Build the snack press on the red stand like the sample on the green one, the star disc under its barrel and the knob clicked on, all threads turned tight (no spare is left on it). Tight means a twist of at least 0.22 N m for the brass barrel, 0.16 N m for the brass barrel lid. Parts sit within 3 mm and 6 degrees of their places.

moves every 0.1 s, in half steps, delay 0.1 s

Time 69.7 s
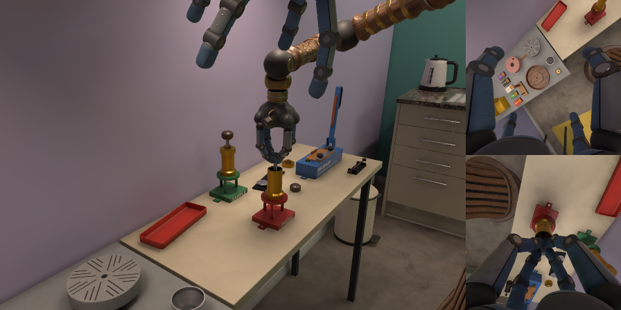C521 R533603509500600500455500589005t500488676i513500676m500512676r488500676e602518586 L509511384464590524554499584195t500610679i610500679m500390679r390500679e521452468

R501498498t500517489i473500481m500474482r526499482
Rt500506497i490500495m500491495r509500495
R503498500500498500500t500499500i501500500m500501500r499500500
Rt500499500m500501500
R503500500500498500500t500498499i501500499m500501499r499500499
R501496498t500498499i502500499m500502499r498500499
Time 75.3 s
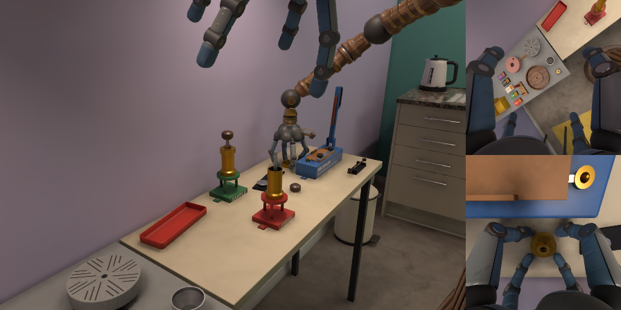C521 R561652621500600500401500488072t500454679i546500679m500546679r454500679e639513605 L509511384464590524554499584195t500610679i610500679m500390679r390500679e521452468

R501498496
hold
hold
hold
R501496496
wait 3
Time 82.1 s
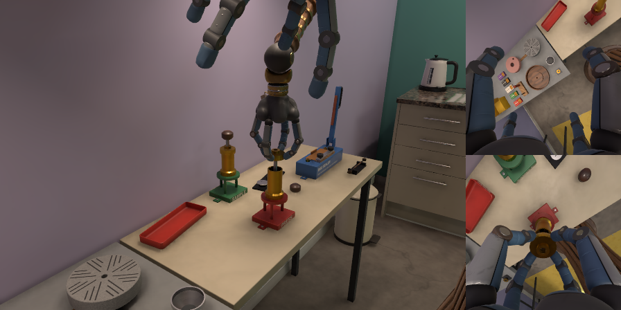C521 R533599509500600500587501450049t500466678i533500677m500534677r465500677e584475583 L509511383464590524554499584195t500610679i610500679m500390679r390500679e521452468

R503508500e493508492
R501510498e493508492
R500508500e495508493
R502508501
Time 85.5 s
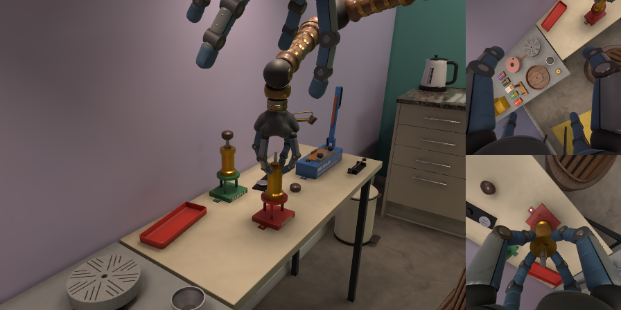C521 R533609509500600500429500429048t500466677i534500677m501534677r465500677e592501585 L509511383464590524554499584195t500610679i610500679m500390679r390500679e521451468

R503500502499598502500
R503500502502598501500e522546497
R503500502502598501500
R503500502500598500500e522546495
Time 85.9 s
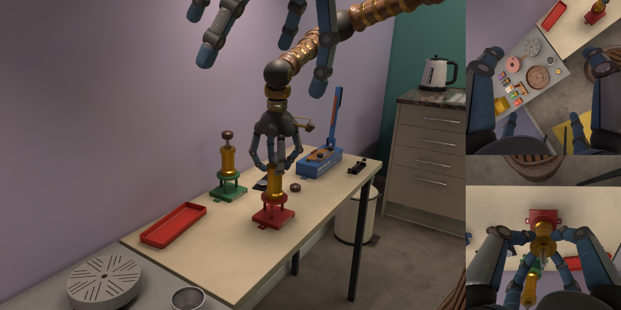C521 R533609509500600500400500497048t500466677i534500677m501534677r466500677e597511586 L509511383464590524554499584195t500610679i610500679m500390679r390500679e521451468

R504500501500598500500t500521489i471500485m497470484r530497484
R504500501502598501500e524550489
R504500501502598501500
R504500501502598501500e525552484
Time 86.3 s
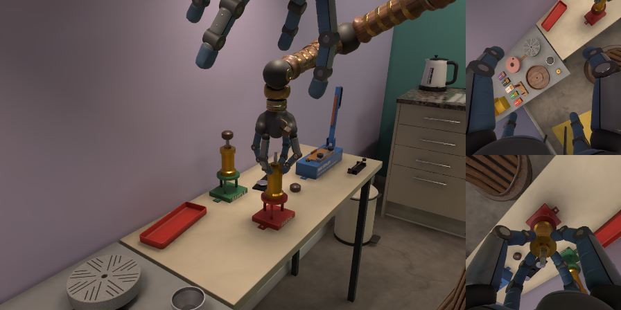C521 R533610509500600500425500566049t500466678i534500677m501534677r466500677e603521584 L509511383464590524554499584195t500610679i610500679m500390679r390500679e521451468

R504500501502598501500
R504500501502590501500e523548480
R504500501502556501500
hold
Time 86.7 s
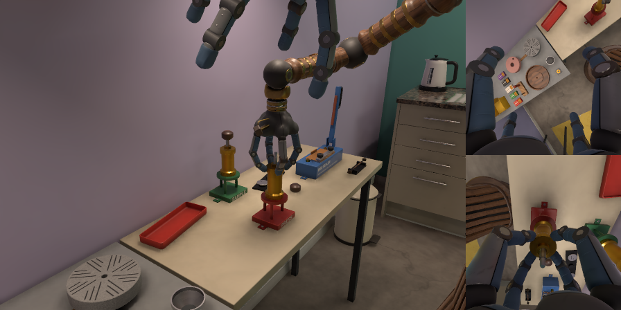C521 R533610509500600500489500599049t500466678i534499677m500534677r466500677e609533580 L509511383464590524554499584195t500610679i610500679m500390679r390500679e521451468

Rt500523489m497470484
R503500500500498500500
hold
R503498500500500500500 L503498500
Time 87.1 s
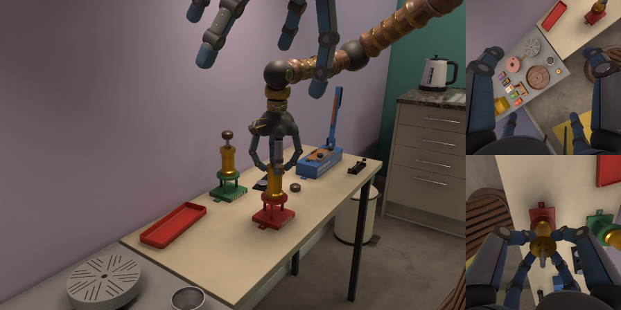C521 R533610509500600500497500600048t500466678i534500677m500534677r465500677e610534580 L509511383464590524554499584195t500610679i610500679m500390679r390500679e521451468

hold
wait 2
R503498500500500500500
hold
hold
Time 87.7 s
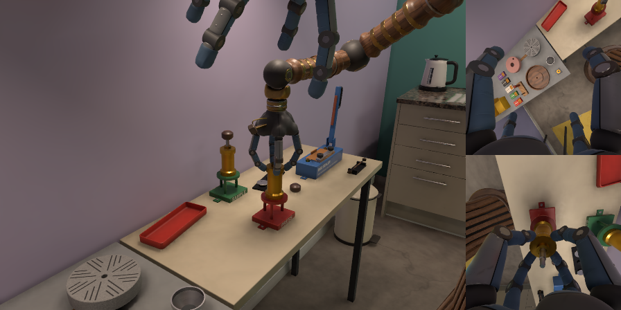C521 R533610509500600499498501600049t500466678i534500677m500534677r465500677e610535580 L509511383464590524554499584195t500610679i610500679m500390679r390500679e521451468

hold
Rt500522489i472500486m497471485r529497485
R503500500502498501500t500511495i486500494m499486494r515499494
Rt500499500i499500500m500499500r501500500
R506500499501498498500i501500500m500501500r499500500
R506500499501498498500t500499500i501500500m500501500r499500500
R504502498500498500500t500499500i501500500m500502500r498500500
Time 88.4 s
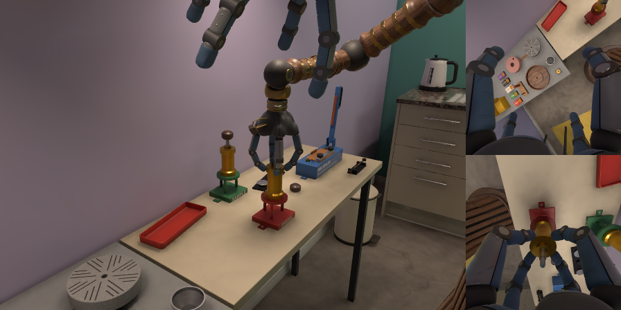C521 R533610509500600500496500600052t500464678i536500678m501535678r464499678e610534580 L509511383464590524554499584195t500610679i610500679m500390679r390500679e521451468

R503500500500490500500t500497500i502500500m500503500r497500500
R503500500500454500500t500494500i506500500m500506500r495500500
R503498500500414500500i507500500e472450519
R504498498500398500500t500497501i505500501r496500501
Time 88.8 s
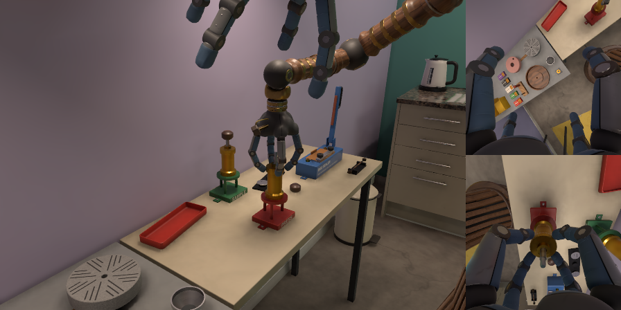C521 R533610509500600500481500598059t500460678i539500678m501539678r461499678e609532580 L509511383464590524554499584195t500610679i610500679m500390679r390500679e521451468

R501498498500398500500m500502501e469442516
R500498500500400500500
R502498501500400500500e471446510
R503498500498400499500
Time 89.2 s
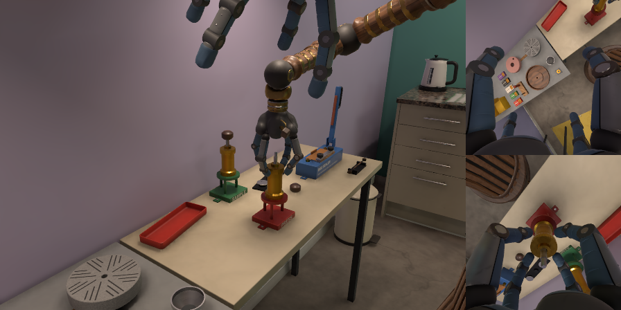C521 R533610509499600501417499556066t500457679i544500679m501543679r457499679e602520584 L508511384464590524554499584195t500610679i610500679m500390679r390500679e521451468

R503498500500400497500e472450503
R503498500501400498500
R501498498500400500500e473454499
R501498498500402500500
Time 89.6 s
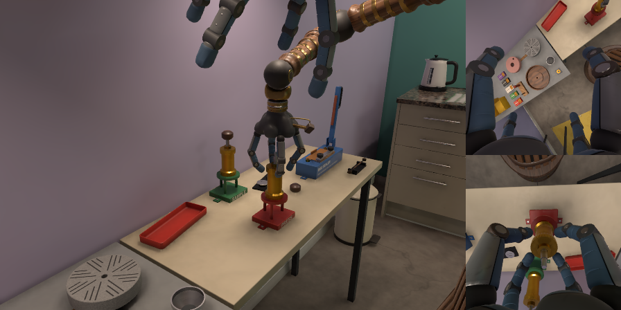C521 R533610509500600501402500482066t500457679i544500679m501543679r457499679e596508586 L509511384464590524554499584195t500610679i610500679m500390679r390500679e521451468

R501498498500404500500e477458497
R503498500498404499500
R502498501501404498500e479464494
R503498500500404500500e478460493
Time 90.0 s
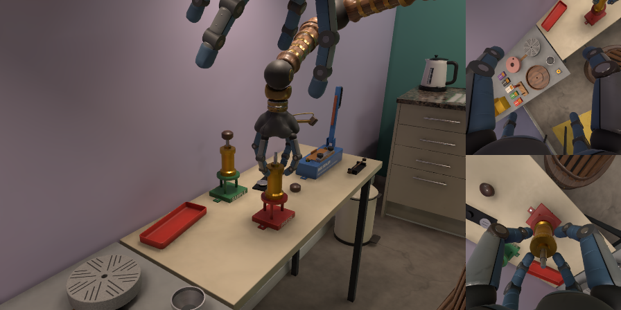C521 R533610509500600500441500420066t500457679i544500679m501543679r457499679e591499585 L509511383464590524554499584195t500610679i610500679m500390679r390500679e521451468

R503498500500404500500
R503498500500404500500
R503498500501404498500e482468491
R503498500501406498500
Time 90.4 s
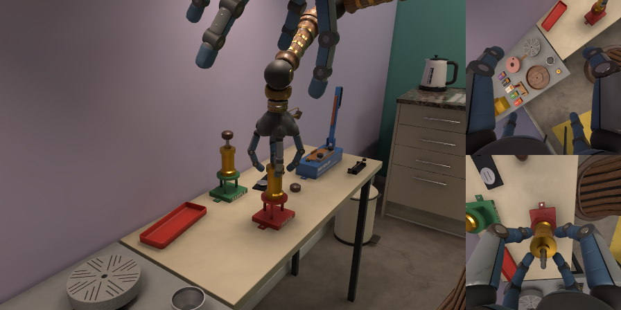C521 R533610509499600500511500401066t500457679i544500679m501543679r457499679e587491584 L509511383464590524554499584195t500610679i610500679m500390679r390500679e521451468

R501498498500406500500e483470489
R501498498500404500500
R502498501500404500500e483472486
R503500500500404500500
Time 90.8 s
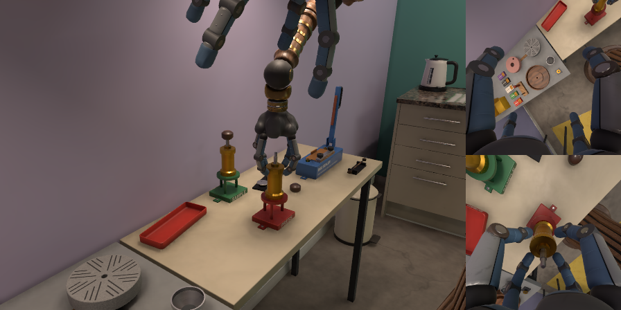C521 R533610509500600501575501434066t500457679i544500679m501543679r457499679e583484581 L508511383464590524554499584195t500610679i610500679m500390679r390500679e521451468

R503498500500424500500
R503498500500462500500
hold
R503498500500500500500 L503498500
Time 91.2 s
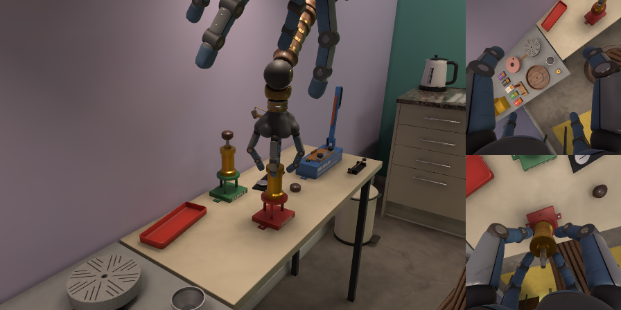C521 R533610509500600500598500481066t500457679i544500679m501543679r457499679e581480580 L508511383464590524554499584195t500610679i610500679m500390679r390500679e521451468

hold
Rt500506500i494500500m499495500r505501500
R503500500500502500500
Rt500506500i494500500m500495500r505500500
R503498500500502500500t500505500i494500500m500494500r505500500
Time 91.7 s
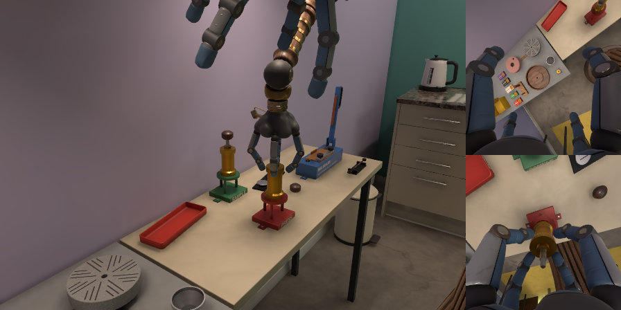C521 R533610509500600500598500481059t500462679i540500679m500540679r460500679e581480580 L508511383464590524554499584195t500610679i610500679m500390679r390500679e521451468

R503498500500502500500t500501500i495500500m500495500r505500500
R503498500500502500500t500506497i493500497m500493497r507500497
R503498500500520500500t500512494i484500492m500485492r516500492e500502500
R503500500500560500500t500516493i480500490m500481490r520500490
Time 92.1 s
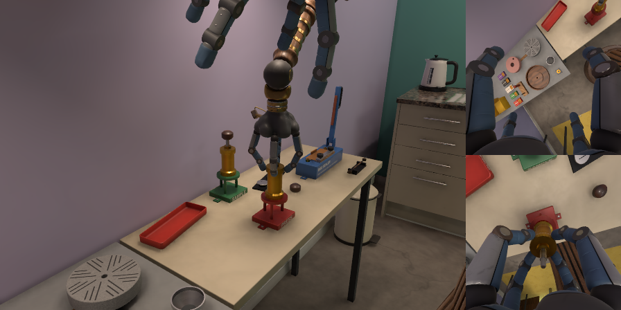C521 R533610509500600500598500480052t500464679i536500679m500536679r464500679e581480580 L508511383464590524554499584195t500610679i610500679m500390679r390500679e521451468

R503498500500588500500t500515493i480500490m500481491r520500491e512526510
R503496500499596502500t500517492i476500488m500477489r523499489
R503496500502598501500t500518492m500476489r524499488e514532508
R503496500500598500500i476499488m500476488r525499488e514530508
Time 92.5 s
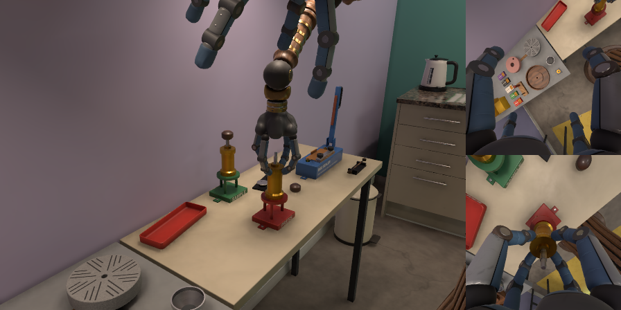C521 R533610509500600500571500429050t500465678i534500678m500535678r465500678e584485582 L508511383464590524554499584195t500610679i610500679m500390679r390500679e521451468

R503496500500598500500
R503496500500598500500e517534508
R503496500500598500500
R503496500500598500500e518536507
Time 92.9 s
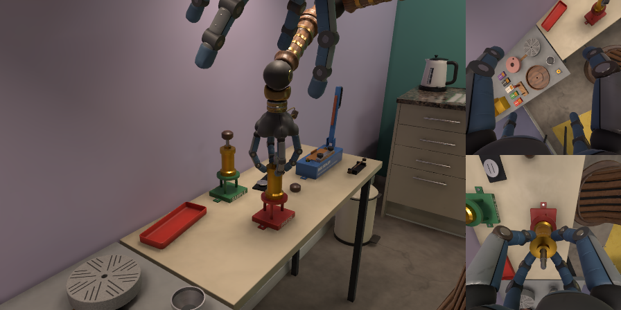C521 R533610509500600500503500400049t500466678i534500678m500535678r465500678e587492584 L508511383464590524554499584195t500610679i610500679m500390679r390500679e521451468

R503496500500598503500
R503496500500598503500t500517492i477499489m501477489r524499489e519536505
R503496500500598500500
R503496500500598500500e520542501
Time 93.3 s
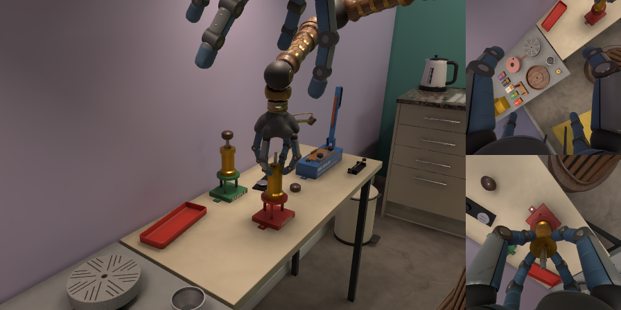C521 R533610509499600500434500425049t500466678i534500678m500535678r465500678e592500585 L508511383464590524554499584195t500610679i610500679m500390679r390500679e521451468

R503496500500598500500
R503496500499596502500e523542500
R504496501500596503500
R504498501502600501500e522546495
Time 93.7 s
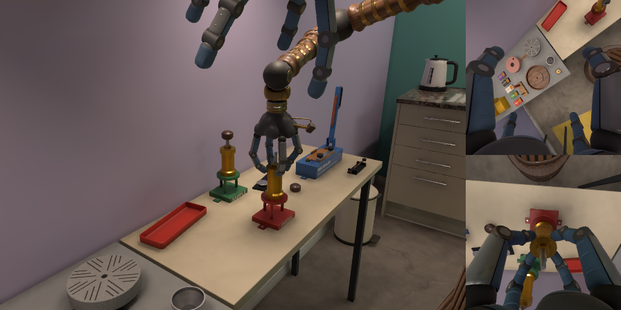C521 R533610509500600500400500490049t500466678i534500678m500535678r465500678e597510586 L508511383464590524554499584195t500610679i610500679m500390679r390500679e521451468

R503496500500602500500
R503496500500602500500e526550490
R503498500502602501500t500516493m499478490r523498489
R503498500502602501500e525552484
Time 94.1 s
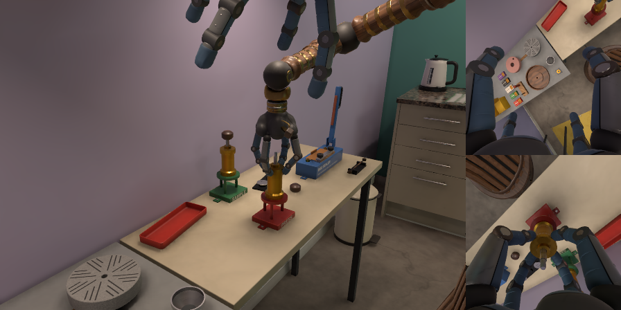C521 R533611509500600500422500563049t500466678i535500678m501535678r466501678e603521584 L508511383464590524554499584195t500610679i610500679m500390679r390500679e521451468

R504496501500602500500
R504496501500602500500e527554478
R503498500502602501500
R504498498502576501500e516538480
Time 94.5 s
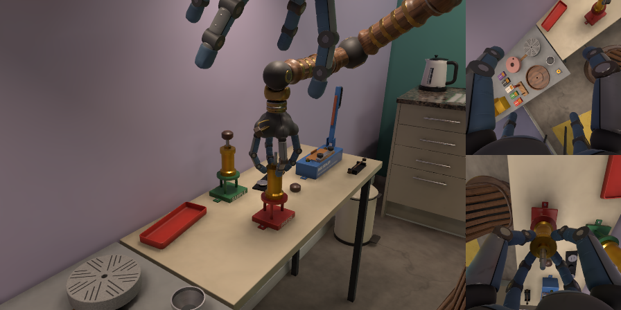C521 R533611509500600500490500599049t500465678i534500678m500534678r465500678e609533580 L508511383464590524554499584195t500610679i610500679m500390679r390500679e521451468

R506496499502534501500i478499489m500479490r522499489
hold
hold
Rt500515493i479499490m499481491r520499490
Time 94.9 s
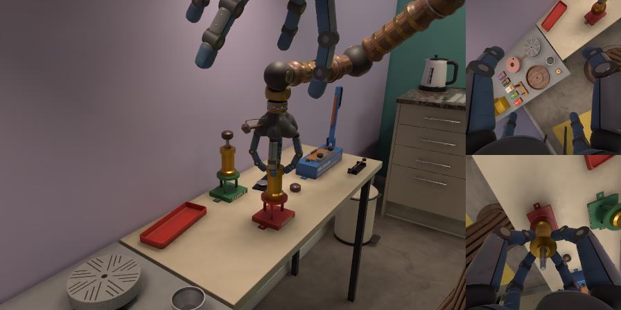C521 R533611509500600500525500597049t500465678i535500678m500534678r466500678e612539577 L508511383464590524554499584195t500610679i610500679m500390679r390500679e521451468

Rt500507497i490500496m500490496r510499496
R503496500500496500500t500499500i500500501m500500501r500500501
Ri501500500m500501500r499500500
Rt500499500i501500500m500502500r499500500
R504498498500496500500t500499499i501500499m500502499r498500499
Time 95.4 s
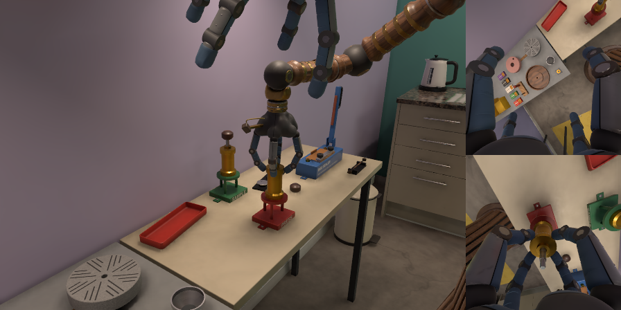C521 R533610509500600500524500597053t500463679i537500679m500536679r464500679e612538578 L509511383464590524554499584195t500610679i610500679m500390679r390500679e521451468

R503500500500490500500t500497499i502500499m500503499r497500499
R501500498500454500500t500495500i505500499m500505500r495500500
R501498498500416500500i505500500e471452520
R503498500500400500500r497500501
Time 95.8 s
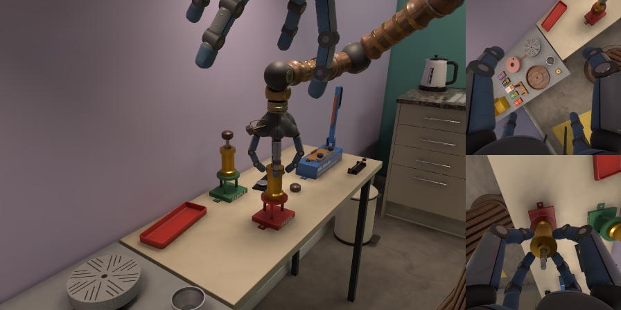C521 R533611509500600500499500600061t500459678i540500678m500540678r460500678e611536579 L509511383464590524554499584195t500610679i610500679m500390679r390500679e521451468

R503498500500398500500m500502501e468440521
R501498498500398500500
R500496500500398500500r499500500e469444513
R503498500500400500500
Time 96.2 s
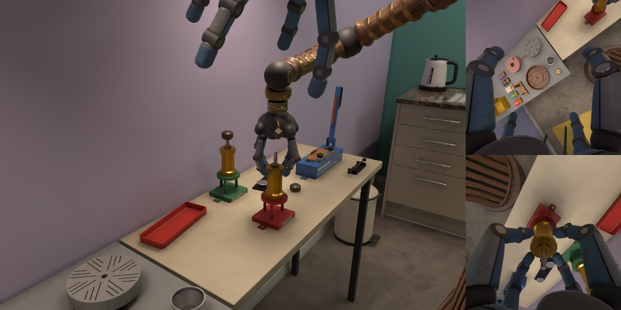C521 R533611509499600500428499570065t500458679i543500678m500542679r458500679e604523583 L508511384464590524554499584195t500610679i610500679m500390679r390500679e521451468

R503498500501400498500e471448508
R503498500500398497500
R500498500498398499500e473448504
R503498500500400500500
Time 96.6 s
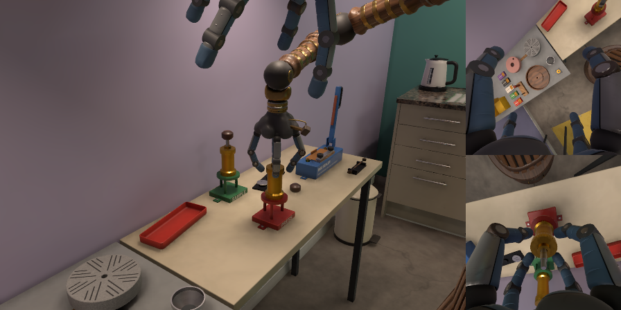C521 R533611509500600500400500499065t500458679i543500678m500542679r457500679e598512585 L508511383464590524554499584195t500610679i610500679m500390679r390500679e521451468

R503498500500402500500
R501498498500404500500e475458496
R503498500501404498500
R503498500501404498500
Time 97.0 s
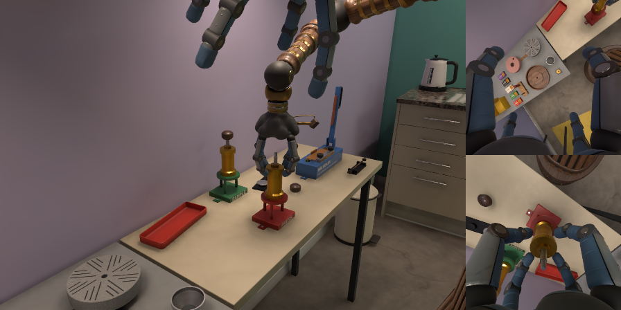C521 R533610509499600501428500430065t500458679i543500678m500542679r457500679e593502586 L508511384464590524554499584195t500610679i610500679m500390679r390500679e521451468

R503498500498404499500e479466491
R502498501500402500500
R503498500500402500500e479462491
R504498498500404500500
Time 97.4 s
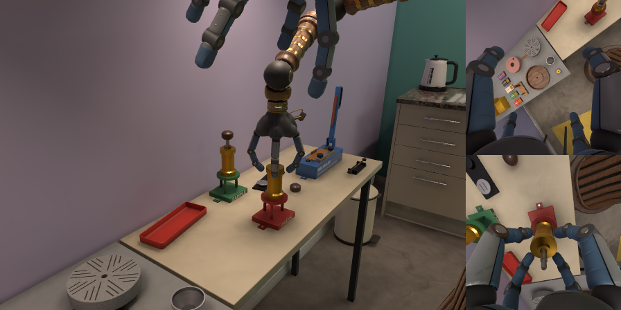C521 R533611509500600500495500400065t500458679i543500678m500542679r457500679e588493584 L508511383464590524554499584195t500610679i610500679m500390679r390500679e521451468

R501496498500404500500
R502498501501402498500e482470488
R502498501500402500500
R503498500500404500500e483472486
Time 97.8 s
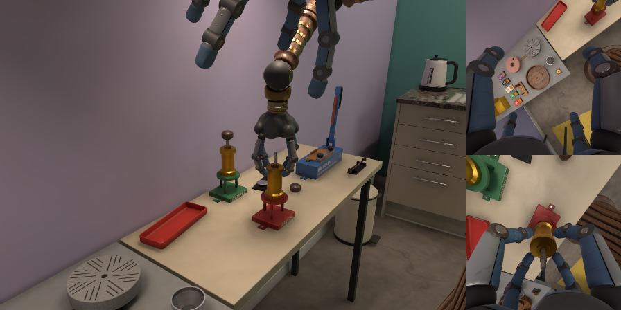C521 R533610509500600500565501424065t500458679i543500678m500542679r457500679e584486582 L508511383464590524554499584195t500610679i610500679m500390679r390500679e521451468

R503498500500404500500
R503498500500418500500e484480485
R503500500500458500500
R503498500500490500500
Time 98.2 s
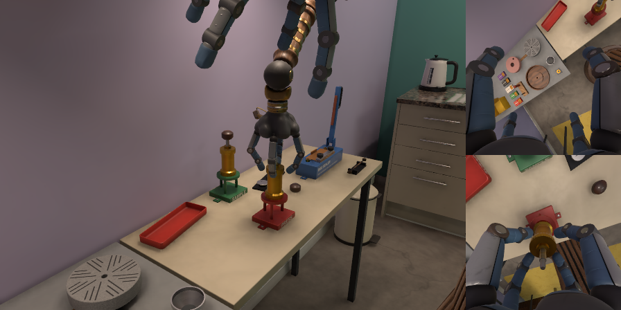C521 R533610509500600500597500478065t500458679i543500678m500542679r457500679e581480579 L508511383464590524554499584195t500610679i610500679m500390679r390500679e521451468

R503498500500500500500
hold
Rt500504500i497500500m500495500r504500500
Rt500505500i491500500r505500500
R503498500500502500500t500505500i495500500m500495500
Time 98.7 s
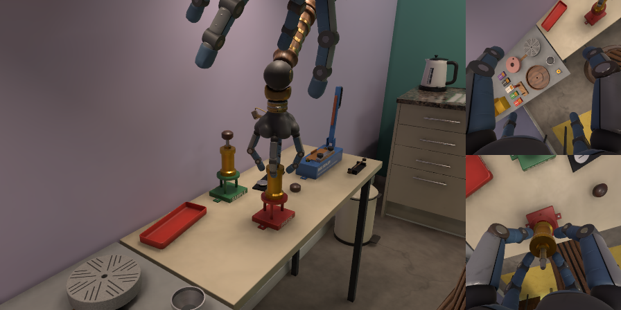C521 R533610509500600500598500479061t500460679i541500678m500540679r459500679e580479579 L508511383464590524554499584195t500610679i610500679m500390679r390500679e521451468

Rt500505500i496500500m500495500r505500500
R503500500500502500500t500505500i496500500m500495500r505500500
Rt500503499i496500499m500495499r504500499
R503500500500518500500t500513494i481500492m500481491r518500492
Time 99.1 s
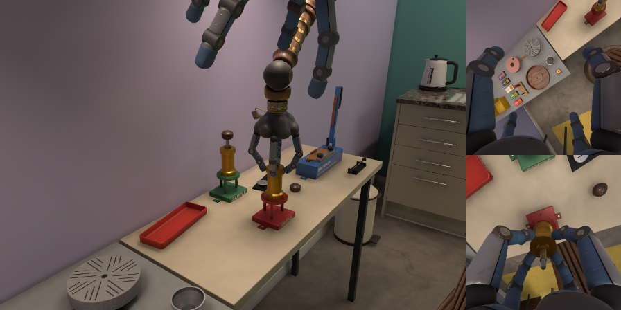C521 R533610509500600500597500478052t500464679i536500679m500536679r464500679e580479579 L508511383464590524554499584195t500610679i610500679m500390679r390500679e521451468

R503500500500554500500t500521489i470500484m500470483r530500484
R503498500500584500500t500518491i475500487m500475487r525500487e511524509
R503498500500596500500t500516492i477500488m500477488r523500488
R503498500502598501500i477500489r523500489e514532508
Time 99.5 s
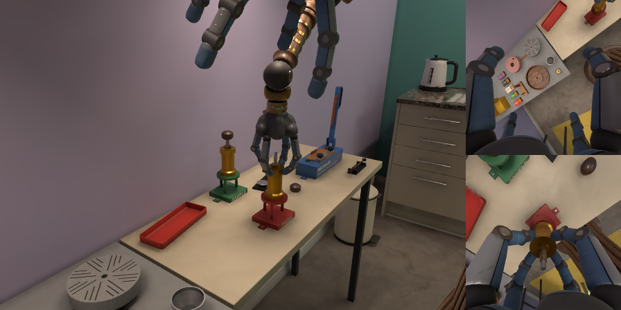C521 R533611509500600500577500436049t500465678i534500678m500534678r465500678e582483581 L508511383464590524554499584195t500610679i610500679m500390679r390500679e521451468

R503498500502598501500m500476488e515532510
R503498500499596502500t500517492i475500488m500475488r525500488
R503498500499596502500e517534508
R503498500500598500500
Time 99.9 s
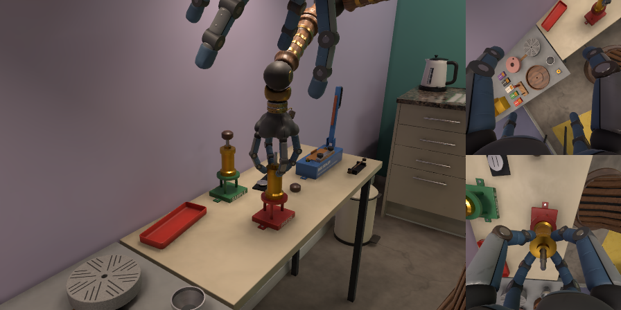C521 R533611509500600500513500401049t500465678i534500678m500534678r465500678e586490583 L508511383464590524554499584195t500610679i610500679m500390679r390500679e521451468

R503498500500598500500e516536505
R503498500500596500500
R503496500500596500500e519538505
R504498501502596501500
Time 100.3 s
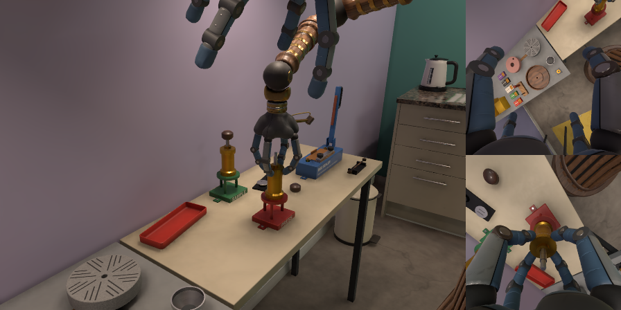C521 R533611509500600500442500418049t500465678i534500678m500534678r465500678e590498585 L508511383464590524554499584195t500610679i610500679m500390679r390500679e521451468

R503498500502596501500e519538502
R504496501499598502500
R504498501499598502500e523544500
R503498500500600500500
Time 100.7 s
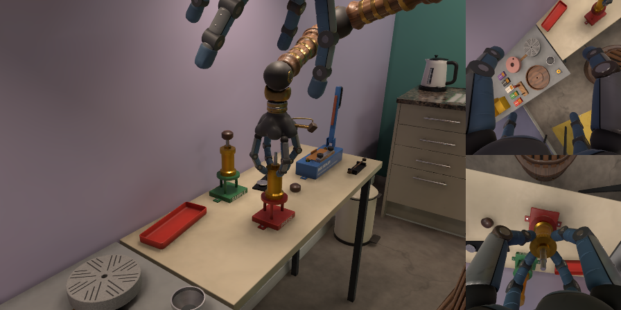C521 R533611509500600500402500480049t500466678i534501678m500534678r465500678e595507586 L508511383464590524554499584195t500610679i610500679m500390679r390500679e521451468

R503496500500600500500e521546493
R503496500502600501500
R504498501502584501500e519540492
R504498501500558500500i475500488m498475487r524498488
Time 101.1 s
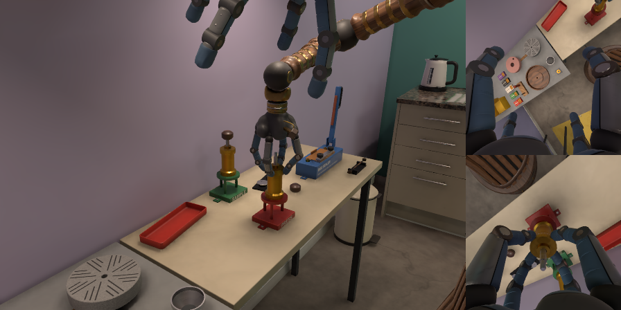C521 R533611509500600500415500552049t500466678i534500678m501534678r466501678e601517585 L508511383464590524554499584195t500610679i610500679m500390679r390500679e521451468

R503496500500540500500
R503496500500536500500t500516492m496475487r523496488
R503496500500536500500e505514494
R503496500502536501500i475505487m493475487r522493488
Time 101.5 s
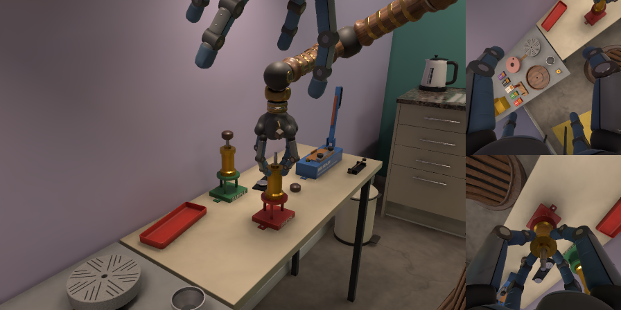C521 R533611509500600500435500576049t500465678i535496678m505534678r466504678e604523584 L508511383464590524554499584195t500610679i610500679m500390679r390500679e521451468

R503498500500498500500t500517492i474508487m490475487r523491488
Ri475511487m488476488r523488488
hold
Ri476510488r525488488
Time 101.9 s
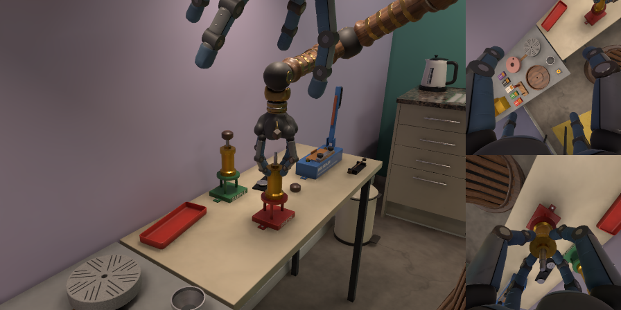C521 R533611509500600500436500577049t500465678i534496677m504534678r465504678e604524584 L508511383464590524554499584195t500610679i610500679m500390679r390500679e521451468

hold
Rt500518491i474510486m490474486r527488486
R504498501500514500500t500519491i473511486m489473486r528487486
R504498501500530500500m489472485r528487485
R504498501500540500500i473512486r529486485
